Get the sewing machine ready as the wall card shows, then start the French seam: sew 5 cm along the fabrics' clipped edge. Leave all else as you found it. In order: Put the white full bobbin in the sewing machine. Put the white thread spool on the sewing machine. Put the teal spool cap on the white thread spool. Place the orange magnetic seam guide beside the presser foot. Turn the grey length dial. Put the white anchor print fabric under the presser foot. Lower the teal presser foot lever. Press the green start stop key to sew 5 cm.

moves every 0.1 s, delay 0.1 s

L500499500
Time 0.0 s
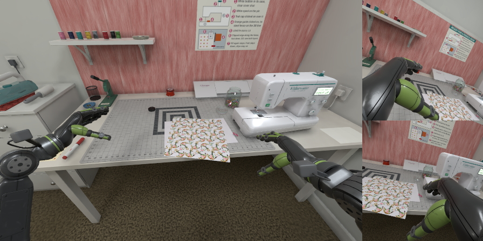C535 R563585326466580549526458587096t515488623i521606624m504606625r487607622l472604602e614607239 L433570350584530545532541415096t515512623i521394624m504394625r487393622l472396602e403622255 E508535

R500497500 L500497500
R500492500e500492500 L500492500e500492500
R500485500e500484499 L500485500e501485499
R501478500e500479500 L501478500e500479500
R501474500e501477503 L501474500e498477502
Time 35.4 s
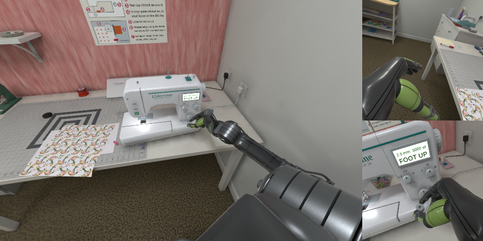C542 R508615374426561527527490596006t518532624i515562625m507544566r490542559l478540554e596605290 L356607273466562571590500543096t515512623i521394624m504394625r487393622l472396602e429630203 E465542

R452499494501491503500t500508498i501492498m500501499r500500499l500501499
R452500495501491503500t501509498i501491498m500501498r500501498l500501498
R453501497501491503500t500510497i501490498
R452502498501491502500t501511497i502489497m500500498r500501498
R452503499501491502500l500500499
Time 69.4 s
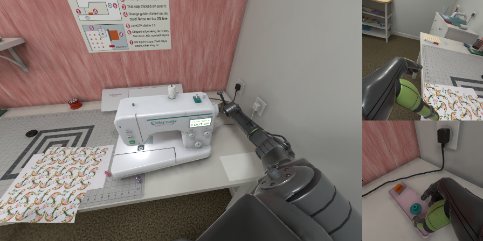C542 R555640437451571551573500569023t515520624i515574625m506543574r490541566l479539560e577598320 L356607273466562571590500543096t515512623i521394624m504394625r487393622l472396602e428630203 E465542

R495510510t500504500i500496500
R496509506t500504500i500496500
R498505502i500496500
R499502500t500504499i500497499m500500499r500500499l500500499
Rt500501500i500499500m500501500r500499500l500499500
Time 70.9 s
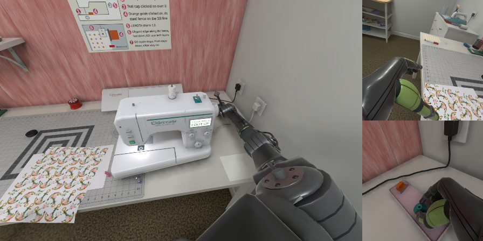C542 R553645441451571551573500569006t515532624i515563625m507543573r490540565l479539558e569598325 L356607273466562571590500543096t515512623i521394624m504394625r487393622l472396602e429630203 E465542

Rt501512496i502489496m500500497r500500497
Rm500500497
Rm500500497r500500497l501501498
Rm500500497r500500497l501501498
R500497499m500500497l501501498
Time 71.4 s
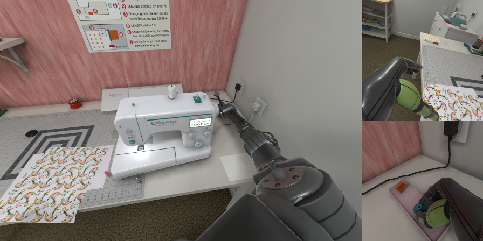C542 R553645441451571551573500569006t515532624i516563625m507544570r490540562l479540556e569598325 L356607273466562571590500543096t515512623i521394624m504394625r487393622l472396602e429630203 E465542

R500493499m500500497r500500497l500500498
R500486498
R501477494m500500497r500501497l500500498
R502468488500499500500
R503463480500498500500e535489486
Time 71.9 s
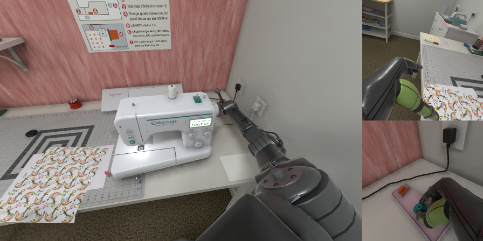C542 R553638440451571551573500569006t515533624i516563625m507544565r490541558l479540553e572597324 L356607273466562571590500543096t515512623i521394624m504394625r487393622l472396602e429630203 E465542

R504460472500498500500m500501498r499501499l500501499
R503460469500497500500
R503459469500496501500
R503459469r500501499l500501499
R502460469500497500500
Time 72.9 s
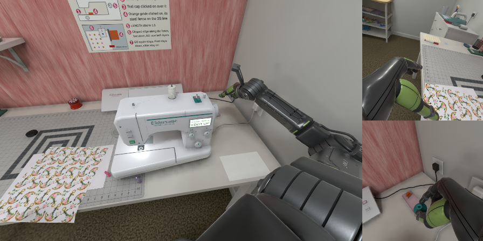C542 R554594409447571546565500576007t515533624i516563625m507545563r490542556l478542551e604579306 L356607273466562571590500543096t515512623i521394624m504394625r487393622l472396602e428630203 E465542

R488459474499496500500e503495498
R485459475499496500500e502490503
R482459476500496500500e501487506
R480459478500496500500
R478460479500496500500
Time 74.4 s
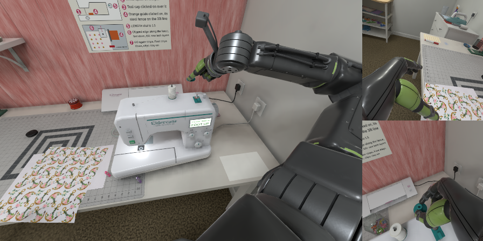C542 R508555371440571537553500585007t515533624i516563625m507545563r490542556l478542551e598536318 L356607273466562571590500543096t515512623i521394624m504394625r487393622l472396602e429630203 E465542

R488501494
hold
R500499499
hold
hold
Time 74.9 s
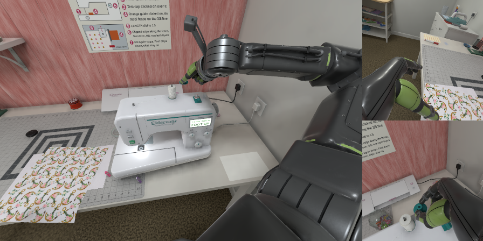C542 R503556369440571537552500585007t515533624i516563625m507545563r490542556l478542551e593529320 L356607273466562571590500543096t515512623i521394624m504394625r487393622l472396602e429630203 E465542

R495498499499500500500
R490497499498500499500
R487497498497500499500
R488497498497500499500
R493497498
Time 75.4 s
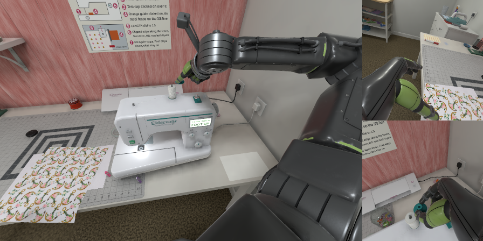C542 R499556369441573534552502585007t515533624i516563625m507545563r490542556l478542551e590525321 L356607273466562571590500543096t515512623i521394624m504394625r487393622l472396602e429630203 E465542

hold
hold
hold
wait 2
R499500499
hold
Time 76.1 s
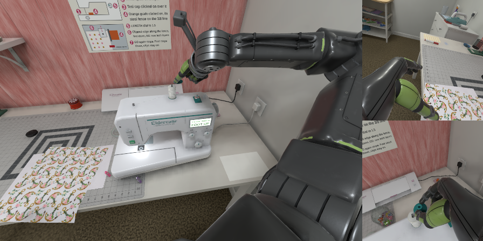C542 R498555369441573534552503585007t515533624i516563625m507545563r490542556l478542551e588522321 L356607273466562571590500543096t515512623i521394624m504394625r487393622l472396602e429630203 E465542

hold
hold
R495499498
R490500497
R486501496
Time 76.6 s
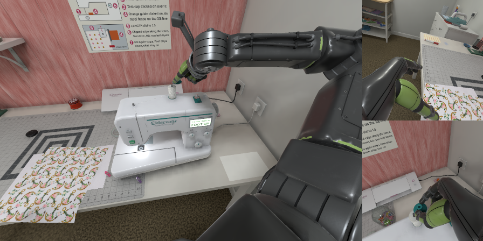C542 R496556369441573534552503585007t515533624i516563625m507545563r490542556l478542551e587522321 L356607273466562571590500543096t515512623i521394624m504394625r487393622l472396602e429630203 E465542

R486502496
R492503497
R498504499
R500504499
R500504499
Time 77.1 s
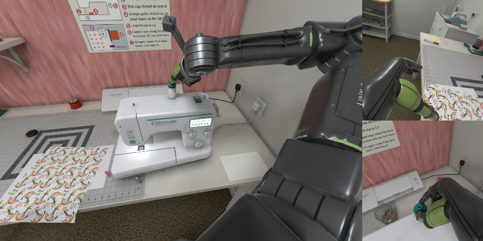C542 R492557368441573534552502585007t515532624i516563625m507545563r490542556l478542551e583518323 L356607273466562571590500543096t515512623i521394624m504394625r487393622l472396602e429630203 E465542

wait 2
R500504499
R500505499
R500507500
R500509500
R500512500
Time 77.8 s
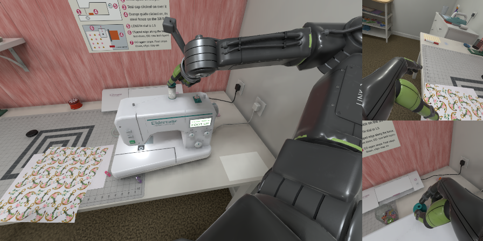C541 R492558368440572535552502585007t517532624i516563625m507545563r490542556l478542551e583518323 L356607273466562571590500543096t515512623i521394624m504394625r487393622l472396602e429630203 E465542

R499513500
R499513500
hold
R499513501
hold
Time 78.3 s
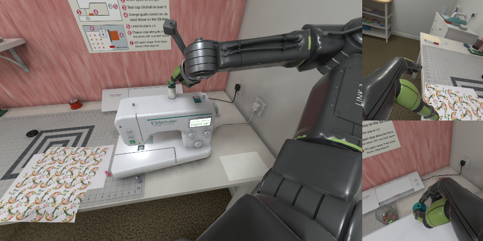C541 R492558368440572536552501585006t519533624i517563625m507545563r490542556l478542551e583519324 L356607274466561571590500543096t515512623i521394624m504394625r487393622l472396602e428630204 E465542

R499512501
R499507501
R499501501
R499498500
R500496500
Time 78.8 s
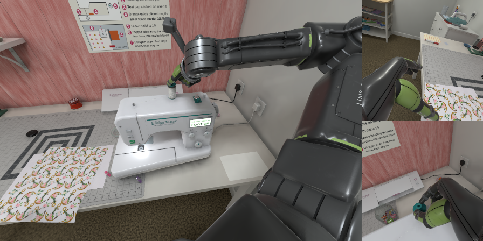C542 R492558368441573534552502585007t517533624i516563625m507545563r490542556l478542551e583518323 L356607273466562571590500543096t515512623i521394624m504394625r487393622l472396602e429630203 E465542

R500495499
R500495499t500507498i500493498r500501500
Rt500503499i500496499
Rm500500501r500500501l501499501
hold
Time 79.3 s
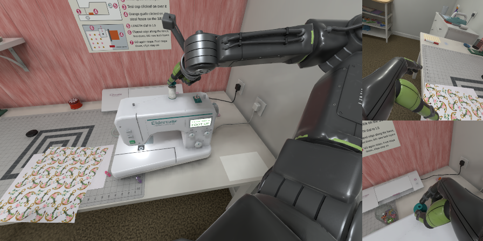C542 R492556368441573534552503585007t515533624i515564625m507545563r490543556l478542551e582517322 L356607273466562571590500543096t515512623i521394624m504394625r487393622l472396602e429630203 E465542

Rm500500502
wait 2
R500500499
R500502499
R500504499
R500504499
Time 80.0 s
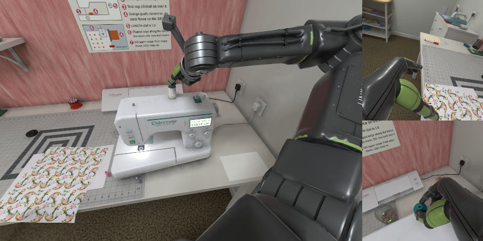C542 R492557368441573534552503585007t515533624i516564625m507545565r490542557l479541552e582517323 L356607273466562571590500543096t515512623i521394624m504394625r487393622l472396602e429630203 E465542

R500503499
R500503499t500505499i501495499
Rt500506498i501493498m500500499
Rt500508498i501492498
Rt500509497i501491497m500500498r500501499l500501499
Rt500511497i501489497
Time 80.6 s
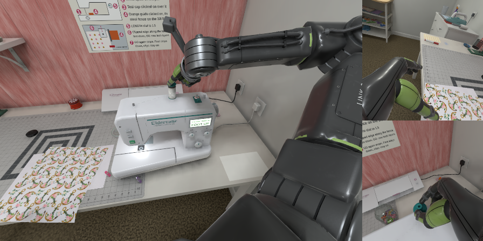C542 R492558368441573534552502585007t516533624i516564625m507545564r490542557l479541552e583518323 L356607273466562571590500543096t515512623i521394624m504394625r487393622l472396602e429630203 E465542

R500500499
R499498499
R499498500
R499498500t500507498i501493498
R500499500t500503499i500497499
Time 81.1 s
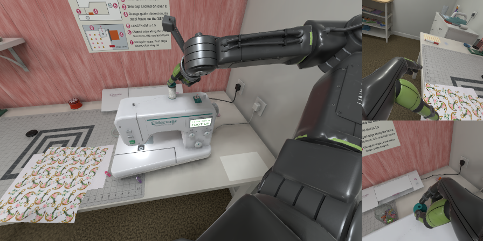C542 R492557368441573534552503585006t516533624i516563625m507545563r490543556l478542551e582517323 L356607273466562571590500543096t515512623i521394624m504394625r487393622l472396602e429630203 E465542

R500500500m500500501r500500501l500499501
R500501499r500499501
R500502499m500500502
Rt500504499i501496499
Rt500506499i501494499
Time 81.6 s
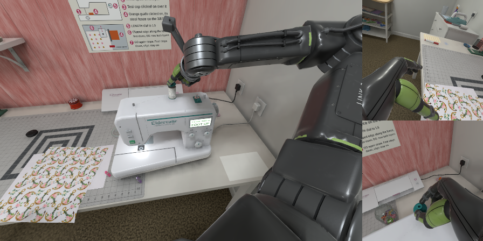C542 R492558368441573534552503585007t516532624i516564625m507544564r490542557l478541552e582518323 L356607273466562571590500543096t515512623i521394624m504394625r487393622l472396602e429630203 E465542

Rt500507498i501493498m500500499r499501499
Rt500509498i501491498l501501499
Rt500511497i501489497
Rt500511496
Ri501489496m500501499
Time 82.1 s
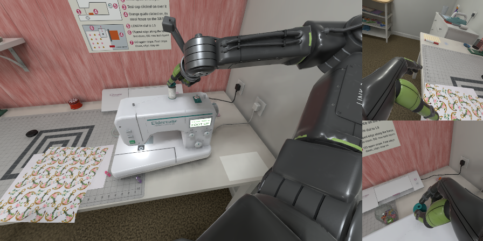C542 R492558368441573534552503585006t516533624i516563625m507544564r490543556l478542551e582518323 L356607273466562571590500543096t515512623i521394624m504394625r487393622l472396602e429630203 E465542

hold
R499501499
hold
R499501498
R500501498
R501501498
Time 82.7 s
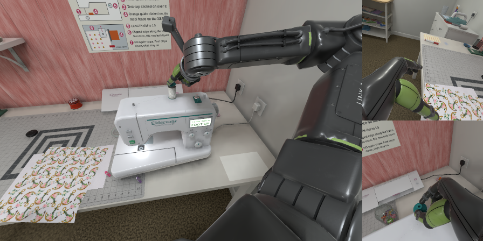C542 R492558368441573534552503585007t516533623i516564625m507545563r490543556l478542551e582517323 L356607273466562571590500543096t515512623i521394624m504394625r487393622l472396602e429630203 E465542

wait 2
R501501499
hold
R501501500
R500501501
R499501501
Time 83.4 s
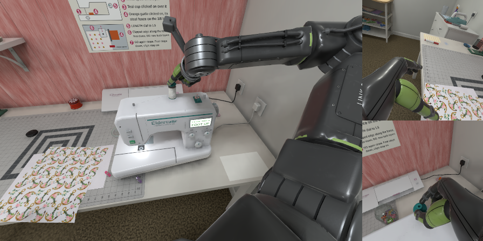C542 R492558368441573534552503585007t517532624i516563625m507545563r490543556l478542551e583518323 L356607273466562571590500543096t515512623i521394624m504394625r487393622l472396602e429630203 E465542

R498501500
hold
R498501499
hold
hold
R499501498
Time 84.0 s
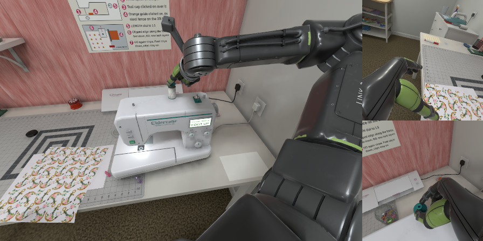C542 R491558368441573534552503585007t516532623i516563624m507545563r490543556l478542551e582517323 L356607273466562571590500543096t515512623i521394624m504394625r487393622l472396602e429630203 E465542

R500501497
R501501497
R501501498
R501501500
R501501502
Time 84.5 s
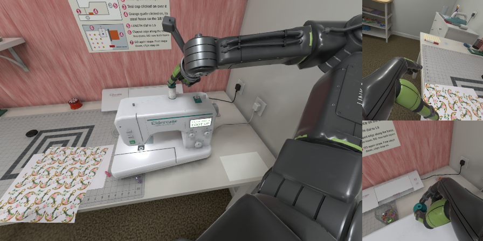C542 R492558368441573534552503585007t517532623i516563625m507545563r490543556l478542551e582517323 L356607273466562571590500543096t515512623i521394624m504394625r487393622l472396602e429630203 E465542

R500501502
R498501502
hold
hold
hold
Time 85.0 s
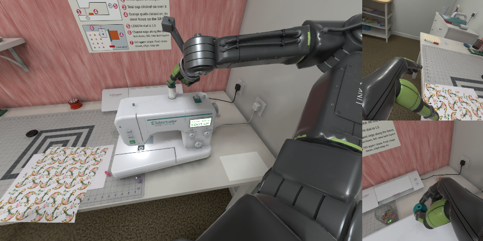C541 R491558369441573534552503585007t516532624i516563624m507545563r490543556l478542551e582517323 L356607273466562571590500543096t515512623i521394624m504394625r487393622l472396602e429630203 E465542

R499501499
R498501497
R499501496
R500501495
R502501496
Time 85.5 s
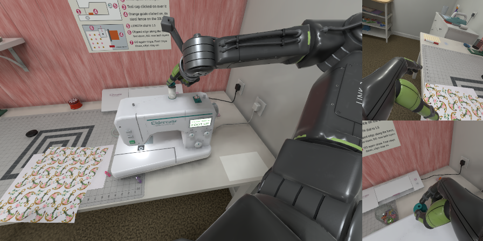C542 R491558368441573534552503585007t517533623i516564625m507545563r490543556l478542551e582517323 L356607273466562571590500543096t515512623i521394624m504394625r487393622l472396602e429630203 E465542

R503501497
R503501498
R503501500
hold
hold
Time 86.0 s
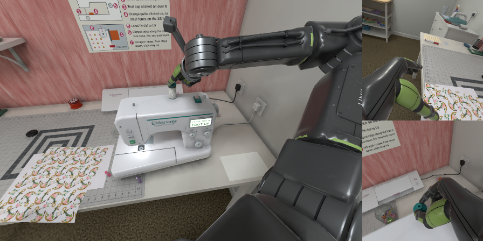C542 R492558368441573534552503585007t517532623i516563625m507545563r490543556l478542551e583518323 L356607273466562571590500543096t515512623i521394624m504394625r487393622l472396602e429630203 E465542

R501501500
hold
hold
R500501501
R499501503
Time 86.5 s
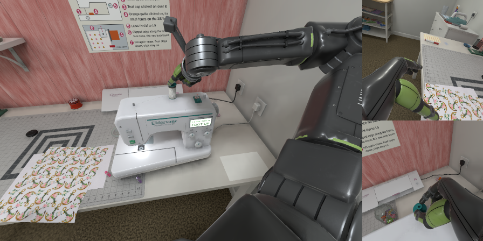C542 R492558368441573534552503585007t517532624i516563624m507545563r490543556l478542551e583518323 L356607273466562571590500543096t515512623i521394624m504394625r487393622l472396602e429630203 E465542

R498501503
R497500501t500510498i501492498r500500499
R499499501t501512497i501490497
R500500501
R499500501i502490497
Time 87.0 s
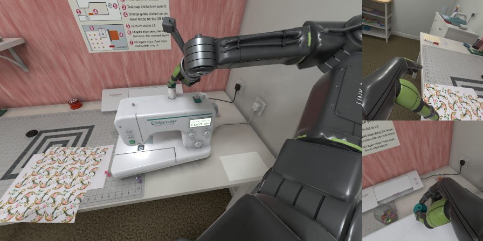C541 R492558369441573534552503585007t514531624i515562624m507545563r490543556l478542551e582518323 L356607273466562571590500543096t515512623i521394624m504394625r487393622l472396602e429630203 E465542

R496499501
hold
hold
hold
R499502499
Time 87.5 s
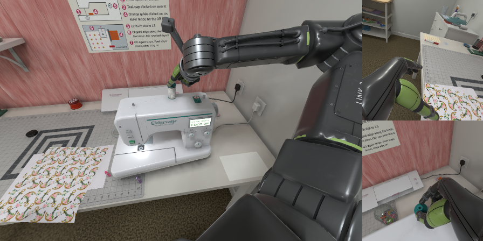C541 R491558369441573534552503585007t512532624i516562624m507545563r490543556l478542551e581517323 L356607273466562571590500543096t515512623i521394624m504394625r487393622l472396602e428630203 E465542

R501505498e503507502
R501507498
R500507499
R499508499
R499510500
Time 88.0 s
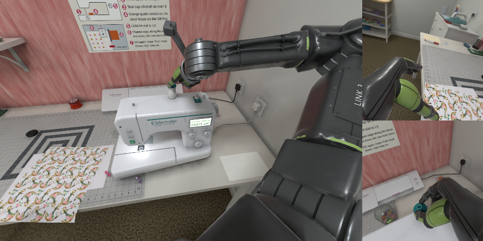C541 R492560369440572535552502585007t516532624i517563625m507545563r490543556l478542551e582519324 L356607273466562571590500543096t515512623i521394624m504394625r487393622l472396602e428630203 E465542

hold
R499509500
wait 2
R499505500
R499501500
R499498500
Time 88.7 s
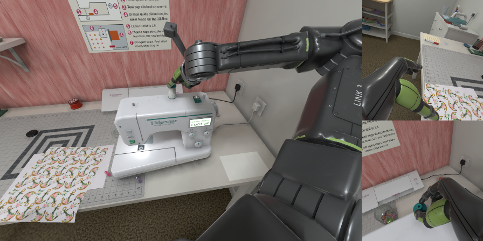C541 R492560369440572535552502585007t517533624i517563625m507545563r490543556l478542551e583519324 L356607273466562571590500543096t515512623i521394624m504394625r487393622l472396602e428630203 E465542

R499496500
R499495499t500509497i500491497
R499494499t500505499i500496499
R500495499t501506498i501494498
Rt502508498i501493498
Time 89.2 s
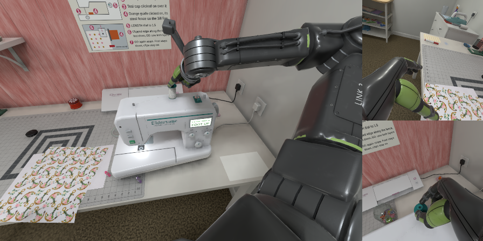C542 R492559368441573534552503585007t514532624i515563625m507545563r490543556l478542551e582518323 L356607273466562571590500543096t515512623i521394624m504394625r487393622l472396602e429630203 E465542

Rt502507498i501495499
Rt501503499i500499500
Rm500499501r500500501l500499501
Rt500503499m500499502
R501499499r500499502
Ri500498500l501500501
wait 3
R501502500i500498499
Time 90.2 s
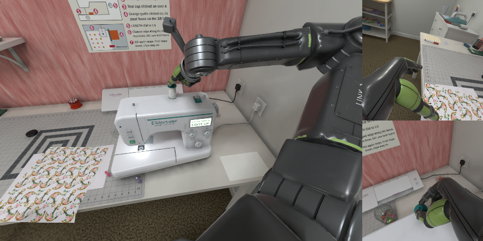C542 R492558368441573534552503585003t515534623i516560624m507544564r490542558l479541552e583518323 L356607273466562571590500543096t515512623i521394624m504394625r487393622l472396602e429630203 E465542

R501505500
R501507499t499505499i500497499
R501508499t498506499i500496499r500501499
R500512500t498508498i501494498m500500499l500500499
R500516500t498509498i501493498r500501498
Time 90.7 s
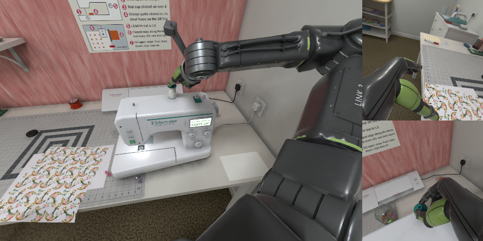C541 R492559369440572535552502585002t517535624i516559624m507544564r490542558l479541552e583519324 L356607273466562571590500543096t515512623i521394624m504394625r487393622l472396602e429630204 E465542

R500516501t499510497i501492498
R500516501t499512496i501490497l500501499
hold
Ri500491497m499501499
R499514501
R499508501
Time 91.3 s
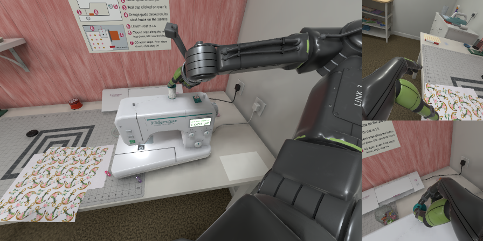C541 R492560369440571536552501585002t519535624i517559624m506545563r490543556l478542551e583520324 L356607274466561571590500543096t515512623i521394624m504394625r487393622l472396602e429630204 E465542

R499501501
R499498501
R500496501
R501495500
hold
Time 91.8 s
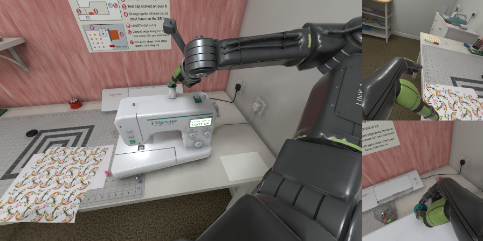C542 R492559368441573534552503585002t516535623i516559624m506545562r490543556l478542551e583518323 L356607273466562571590500543096t515512623i521394624m504394625r487393622l472396602e429630203 E465542

R500496500
hold
Rt502511496
Rt501507498i501495499
Rt499502500i500499500m500500501
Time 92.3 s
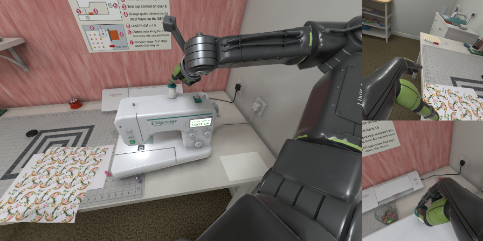C542 R492557369441573534552503585000t517541622i517554623m506545562r490543556l478542551e583518323 L356607273466562571590500543096t515512623i521394624m504394625r487393622l472396602e429630203 E465542

Rt498498501i499502501m500499503r500499502l501499502
R500500500t498491502i499508502m500499504r500499504l501497504
Rt498487502i498512502m500497508r500497507l501498505
Rt498486502i499510502m500499509r500498507
Rt498488501l500500502
Rt499496500l500500502
Rr500500502
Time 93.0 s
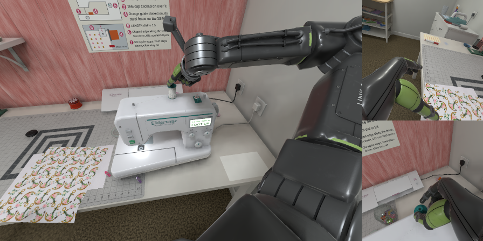C542 R492558369441573534552503585013t515527624i515567626m506543573r490540564l479540556e583518323 L356607273466562571590500543096t515512623i521394624m504394625r487393622l472396602e429630203 E465542

Rt500501500l500500502
Rt500501500l500500502
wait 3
R500501499l501499501
R500503499
R500504499
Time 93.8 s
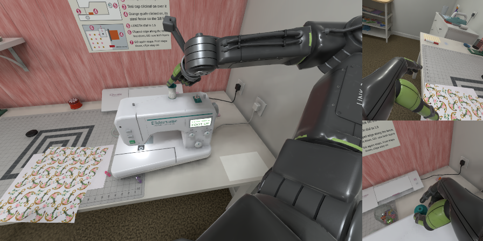C542 R492558369441573534552503585014t515526624i515567626m506543574r490540566l478539559e583518323 L356607273466562571590500543096t515512623i521394624m504394625r487393622l472396602e429630203 E465542

R500503499
hold
hold
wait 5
Rt500504500i500494500
R499498499
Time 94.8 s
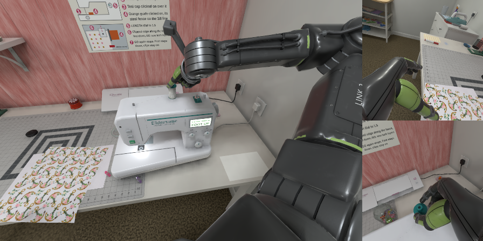C542 R492559369441573534552503585014t515526624i515567626m506543574r490540566l479539560e583518323 L356607273466562571590500543096t515512623i521394624m504394625r487393622l472396602e429630203 E465542

Rt500504500i500494500
Rt500504500i500499499
Rt500504500
Rt500504500
Rt500503499i500496499
Rt501509497i502489497m500500498r500500498l500500498
Rt501511496i502486496m500500497r500500497l501500497
Rt501512496m500500497
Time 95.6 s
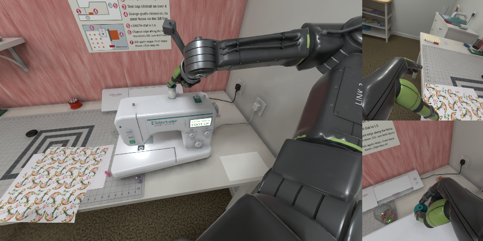C542 R492559369441573534552503585006t515532624i516562625m506543572r490540565l479539558e582518323 L356607273466562571590500543096t515512623i521394624m504394625r487393622l472396602e429630203 E465542

Rm500500497r500500497l501501497
Rm500500497r500500497
Rm500500497l500500497
Rm500500497r500500497l500500498
hold
Rm500500497r500501497l500501498
R500500498
R500503498m500500497l500501498
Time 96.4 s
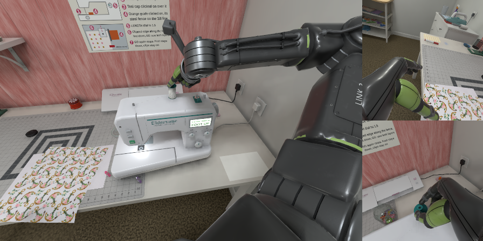C542 R492559369441573534552503585006t515531624i516562625m506544566r490540559l479540553e582518323 L356607273466562571590500543096t515512623i521394624m504394625r487393622l472396602e429630203 E465542

R500505499t501513496i502486495m500501498r500501498
R500508499t501516495i502484494m500501498l500501499
R500509499t501518494i503481493r499501499
Rt501520493i503479492r499502499l500501499
R499509499t501522492i503478491
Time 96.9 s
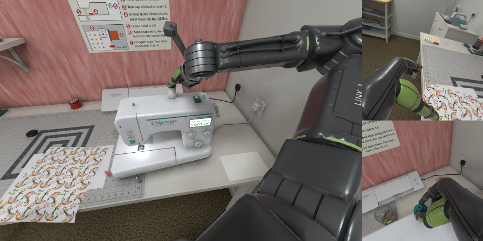C541 R492560369440572535552502585007t517532624i516562625m506545563r490541556l478541551e583519324 L356607273466562571590500543096t515512623i521394624m504394625r487393622l472396602e429630203 E465542

hold
hold
R499505499
R499502499
R500499499
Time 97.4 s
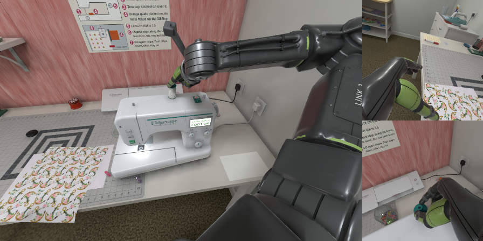C542 R492559369441573535552502585007t516531624i515561625m506545563r490543556l478542551e582519323 L356607273466562571590500543096t515512623i521394624m504394625r487393622l472396602e429630203 E465542

R500497498
R500495498
R500494498
hold
hold
